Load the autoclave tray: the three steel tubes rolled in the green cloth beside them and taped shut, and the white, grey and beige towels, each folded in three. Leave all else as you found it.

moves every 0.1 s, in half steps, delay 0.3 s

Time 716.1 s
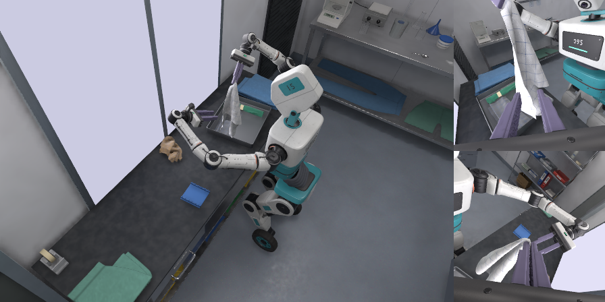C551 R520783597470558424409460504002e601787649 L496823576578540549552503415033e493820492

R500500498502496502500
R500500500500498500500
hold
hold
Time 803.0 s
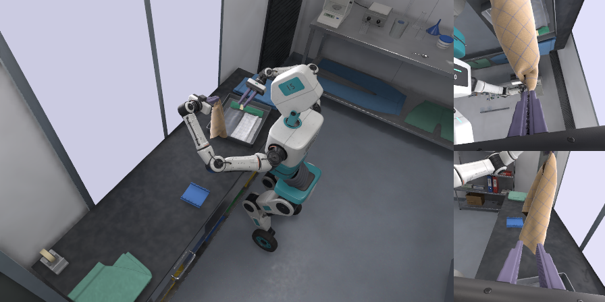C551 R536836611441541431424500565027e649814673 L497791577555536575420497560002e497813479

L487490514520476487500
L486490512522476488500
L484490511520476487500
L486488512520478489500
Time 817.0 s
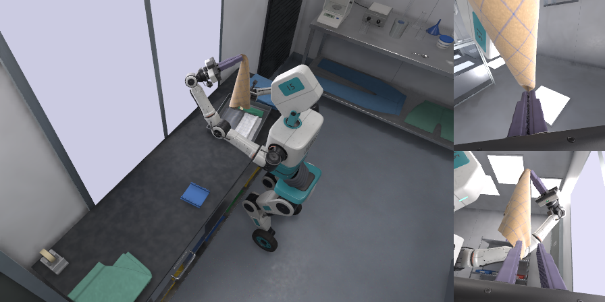C551 R533818610464447423410500543030e632849672 L525722574589459518480500598002e504809536

hold
hold
hold
hold
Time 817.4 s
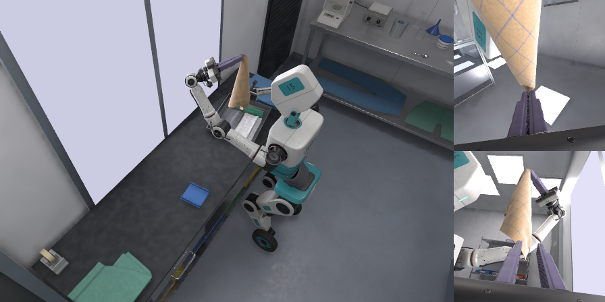C551 R533818610464447423410500543030e632849672 L525722574589459518480500598002e504809536

hold
hold
hold
hold
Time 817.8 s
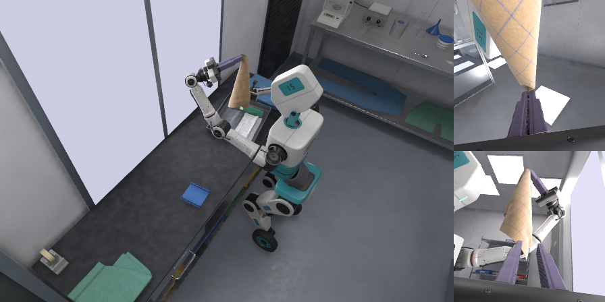C551 R533818610464447423410500543030e632849672 L525722574589459518480500598002e504809536

hold
hold
hold
hold
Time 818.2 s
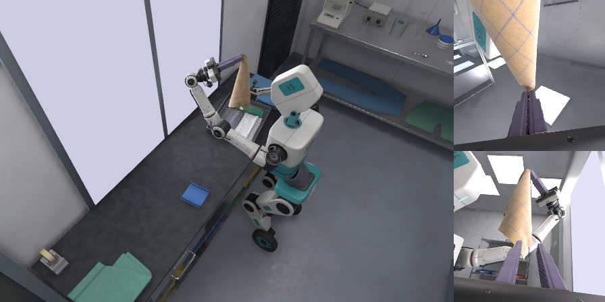C551 R533818610464447423410500543030e632849672 L525722574589459518480500598002e504809536

hold
hold
hold
hold
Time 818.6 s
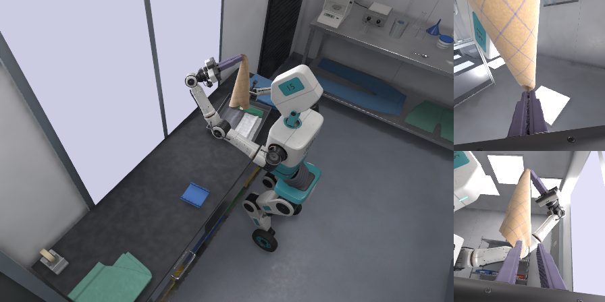C551 R533818610464447423410500543030e632849672 L525722574589459518480500598002e504809536

hold
hold
hold
hold
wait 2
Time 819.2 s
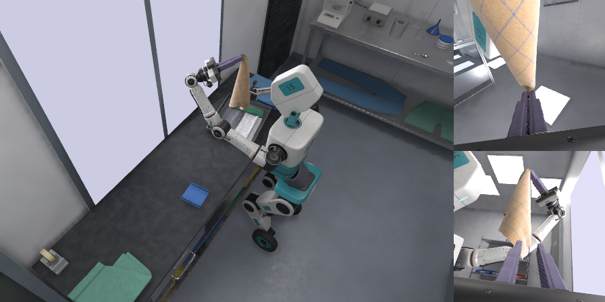C551 R533818610464447423410500543030e632849672 L525722574589459518480500598002e504809536

hold
hold
hold
hold
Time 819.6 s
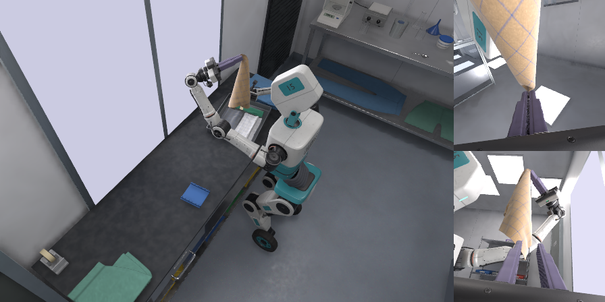C551 R533818610464447423410500543030e632849672 L525722574589459518480500598002e504809536

hold
hold
hold
hold
hold
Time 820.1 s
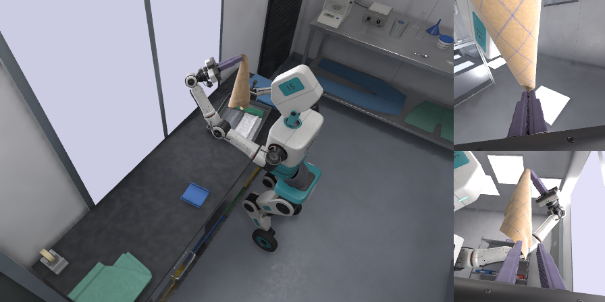C551 R533818610464447423410500543030e632849672 L525722574589459518480500598002e504809536

hold
hold
hold
hold
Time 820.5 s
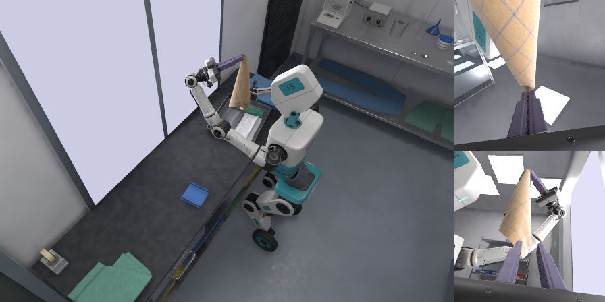C551 R533818610464447423410500543030e632849672 L525722574589459518480500598002e504809536

hold
hold
hold
hold
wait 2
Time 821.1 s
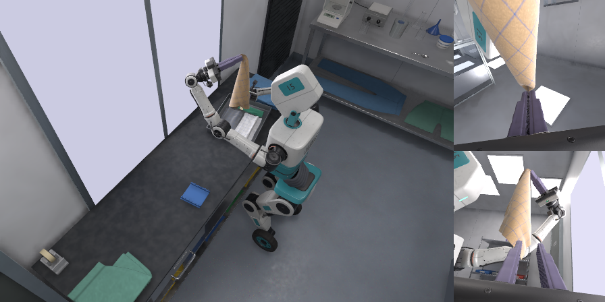C551 R533818610464447423410500543030e632849672 L525722574589459518480500598002e504809536

hold
hold
hold
hold
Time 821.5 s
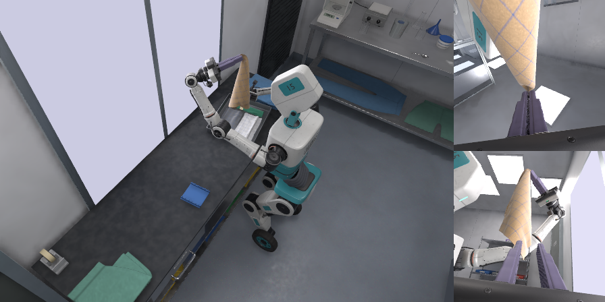C551 R533818610464447423410500543030e632849672 L525722574589459518480500598002e504809536

hold
hold
R496504489499502504500
R492510478498506510503
R489514472499508516500
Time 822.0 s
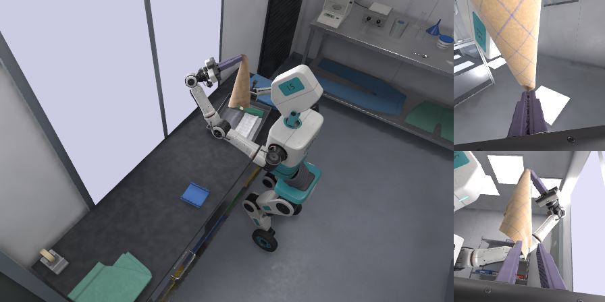C551 R533818610464447423410500543030e632849672 L525722574589459518480500598002e504809536

R489516468499510518500
R488518465499510516500
R488516465499508516504
R487510467498506512500
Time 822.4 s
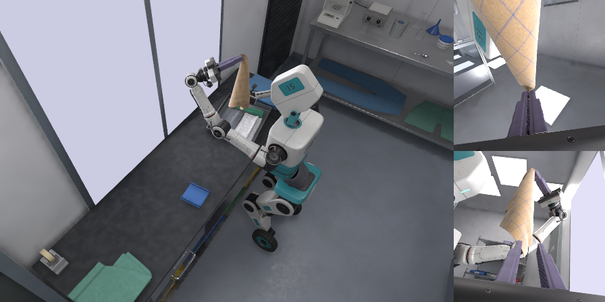C551 R531820605465443425412492547030e629853670 L525722574589459518480500598002e504809536

R487508471499504508500
R488502476
R488496478
R490492478
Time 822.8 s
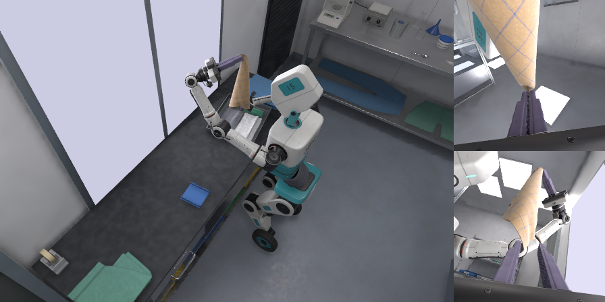C551 R529823598467439428416484552034e624860667 L525722574589459518480500598002e504808536

R489488480
R489486480
R491484480e486494498
R492486485e488492500
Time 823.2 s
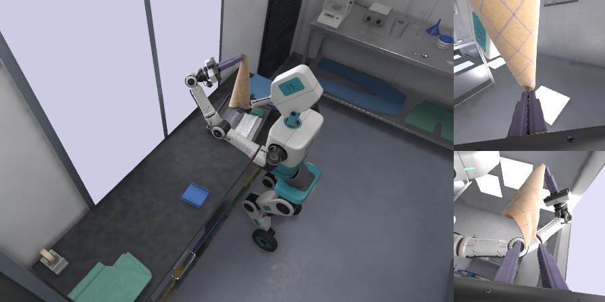C551 R526822593468439428416483552034e620862665 L525722574589459518480500598002e504808536

R492488486
R493490491
R497492493
hold
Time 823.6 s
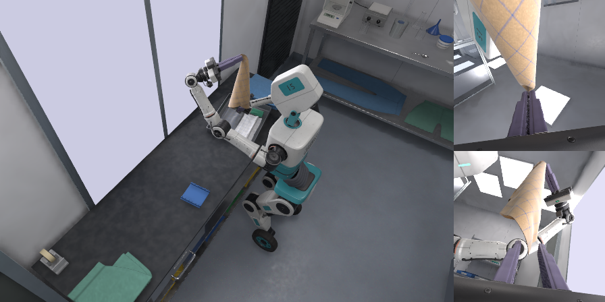C551 R525819589468439428416483552034e617861664 L525722574589459518480500598002e504809536

hold
hold
hold
hold
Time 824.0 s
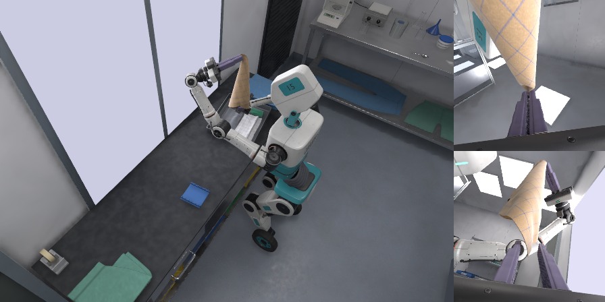C551 R524818588468439428416483552034e616861664 L525722574589459518480500598002e504808536

hold
hold
hold
R500500500500500500493
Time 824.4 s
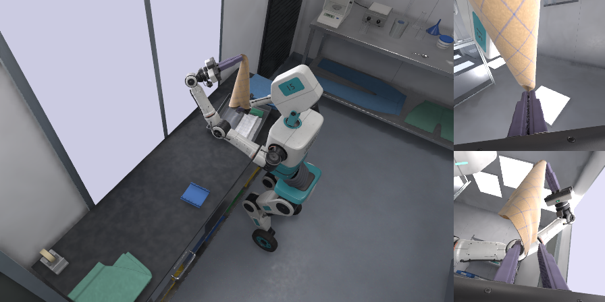C551 R524818588468439428416483552034e616861664 L525722574589459518480500598002e504808536

hold
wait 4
R500500500500500500493
hold
R500500500500500500493
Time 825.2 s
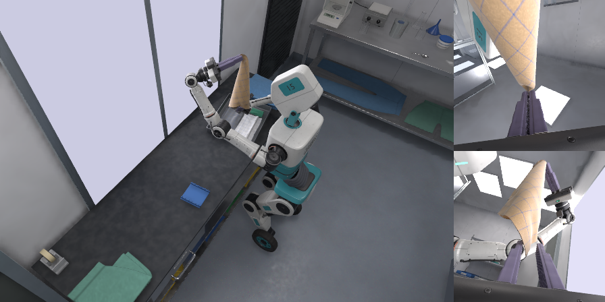C551 R524818588467439428416483552027e616861664 L525722574589459518480500598002e504808536

hold
R500498502500500500495
hold
hold
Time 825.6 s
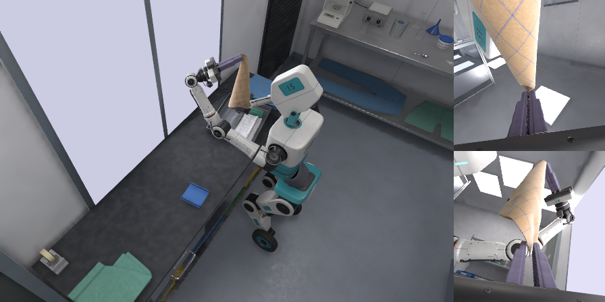C551 R524818588467439428416483552013e616861664 L525722574589459518480500598002e504808536

hold
R500500500500502500495
hold
R502500500500500500500
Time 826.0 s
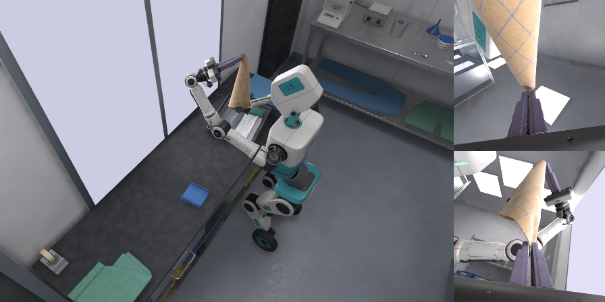C551 R524817588468439428416483552006e616861664 L525722574589459518480500598002e504808536

hold
hold
hold
hold
hold
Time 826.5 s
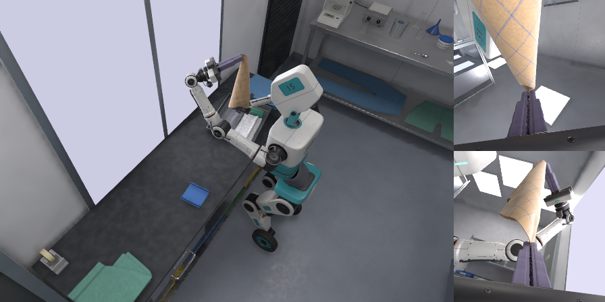C551 R524817588467439428417483553002e616861664 L525722574589459518480500598002e504808536

L498500498
R499496506498506498500 L491504494500498502500
R500492514499514496500 L482508489499494504500
R503488519499518492500 L474512483497492504500
R504486523499520492500 L469514480497492504500
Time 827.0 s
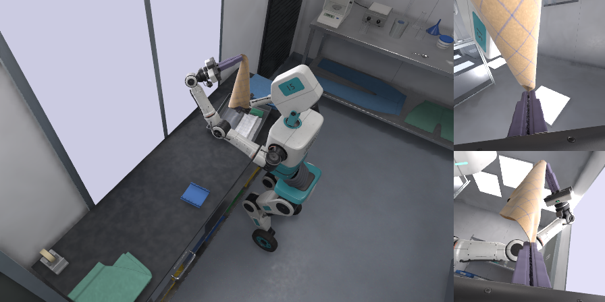C551 R524817588467439428417483553002e616861664 L525722574589459518480500598002e504808536

R504484527497524491500 L465516480497492506500
R503484529498526489500 L463518477499492506500
R503484529498526489500 L462520475499490506500
R503482529498528489500 L460520475497490508500
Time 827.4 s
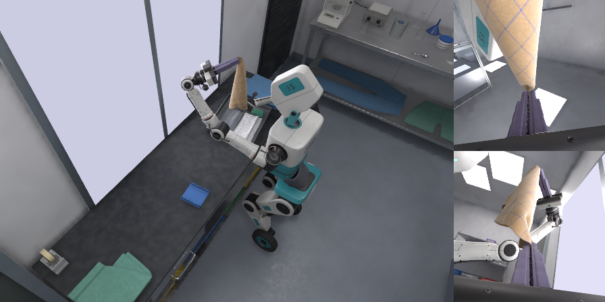C551 R524815592455440433423487563002e624861666 L520724570589462524475501597002e502808531

R503482529498528489500 L462522475497490508500
R503482529498528489500 L464524476499488508500
R502482527498526489500 L462524475499488508500
R500482522500526490500 L464526476499488508500
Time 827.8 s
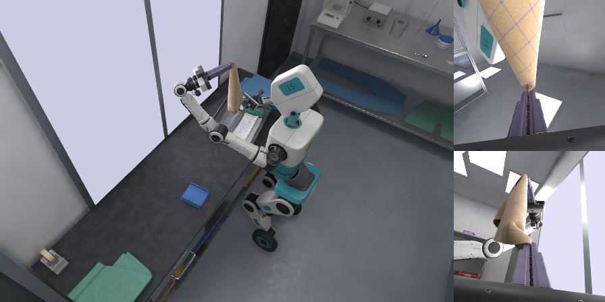C551 R525811598438444445437494577002e633865666 L511729565589466531468501595002e500805525

R500482522500526488500 L468530476499486508500
R500480524500526488500 L466534476500482510500
R498480524500528488500 L464538476500480512500
R498478524500530490500 L462540473500478512500
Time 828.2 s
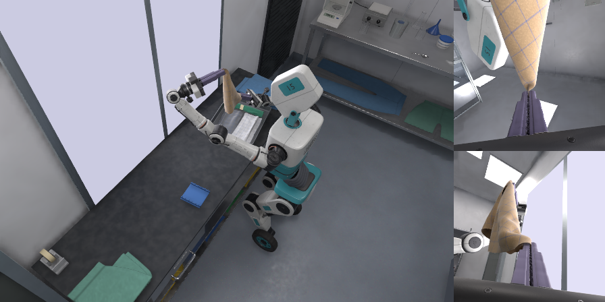C551 R525807604424449459453499588002e637877659 L503734559588472539459500591002e499802518

R498478524502530488500 L462548471502476513500
R498478524502530486500e429508462 L460552471504476515500
R498476524502530488500e424492469 L462554471503476517500
R498474522502528488500e424480483 L464556474503476517500
